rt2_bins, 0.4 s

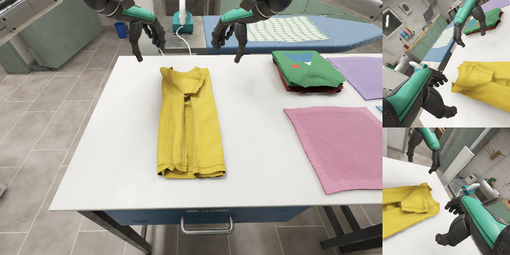R 651 -104 1019, 6 6 -100, 77 64 8, 67, tips 15 6 124, 21 88 125, 4 88 125, -13 88 122, -28 90 109. L 651 117 1023, 6 -6 -100, -77 63 -8, 67, tips 15 -6 124, 21 -88 126, 4 -88 125, -13 -88 122, -28 -91 109. Base. Head 0 42. Camera 141 0 1282, 65 0 -76, 0 -100 0

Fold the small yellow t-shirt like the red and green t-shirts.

0 145 144 115 136 137 110 71 128 128 128 128 128 128 128 128 128 128 129 128 128 129 127 142 116 115 119 137 146 77 128 128 128 128 128 128 128 128 128 128 128 128 128 128 128 128 128 128 128 128
